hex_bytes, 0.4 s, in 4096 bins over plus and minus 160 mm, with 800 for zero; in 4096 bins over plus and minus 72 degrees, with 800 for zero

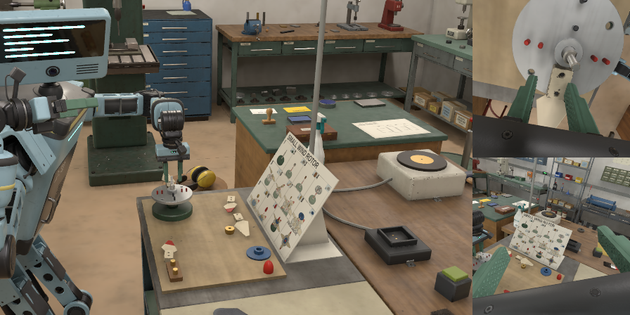R -338 385 1195, 78 7 62, 59 -42 -69, 110. L -197 809 1746, 1 100 -1, -96 0 -26, 35. Base. Camera 933, 1 38 92, 100 -3 0

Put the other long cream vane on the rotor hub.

8008008008008008000009343C67967FB96580CAE3800800800
